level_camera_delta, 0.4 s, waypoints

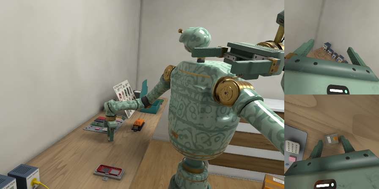R -171 587 1147, 0 100 -1, 40 -1 -92, 58. L 144 14 380, -94 7 -34, -34 -16 93, 110. Base. Camera 608, 2 24 97, 100 -6 0

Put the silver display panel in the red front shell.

R500509501500500500500 L500500500 B500500500
